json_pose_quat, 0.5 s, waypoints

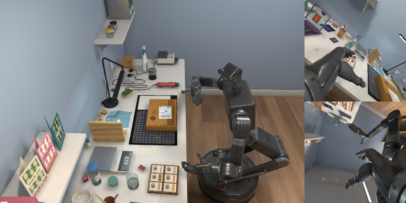R 362 46 367, 21 62 75, -20 78 -59, 96, tips 15 -12 123, 21 106 124, 4 106 125, -13 107 122, -28 104 102. L 389 444 185, 59 -78 -20, -79 -61 2, 96, tips 15 12 123, 21 -106 124, 4 -106 125, -13 -107 122, -28 -104 102. Base. Camera 494 1442 1436, 8 -78 -63, -100 -7 -5
{"right": {"position": [0.362, 0.046, 0.367], "rotation": [0.934, -0.325, 0.134, 0.060], "gripper": 0.096, "thumb": [0.015, -0.012, 0.123], "index": [0.021, 0.106, 0.124], "middle": [0.004, 0.106, 0.125], "ring": [-0.013, 0.107, 0.122], "little": [-0.028, 0.104, 0.102]}, "left": {"position": [0.389, 0.444, 0.185], "rotation": [0.285, 0.698, -0.339, 0.562], "gripper": 0.096, "thumb": [0.015, 0.012, 0.123], "index": [0.021, -0.106, 0.124], "middle": [0.004, -0.106, 0.125], "ring": [-0.013, -0.107, 0.122], "little": [-0.028, -0.104, 0.102]}, "base": [0.000, 0.000, 0.000]}

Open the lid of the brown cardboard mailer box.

{"right": {"position": [0.419, 0.008, 0.390], "rotation": [0.805, -0.015, 0.487, 0.339]}, "left": {"position": [0.390, 0.445, 0.185], "rotation": [0.284, 0.698, -0.339, 0.562]}}
